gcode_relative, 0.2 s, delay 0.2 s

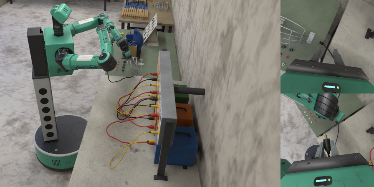R 429 -101 342, 36 36 -86, 72 -69 1, 22. L 644 -21 152, 49 -6 -87, -8 -100 2, 43. Base. Camera 25 -2019 1287, 28 77 -58, 95 -29 7

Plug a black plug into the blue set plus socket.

T1 G91 G1 X-19.8 Y9.7 Z23.5 A0.2 B-0.1 C-6.7 S0.0
T2 G91 G1 X-0.7 Y-2.9 Z1.4
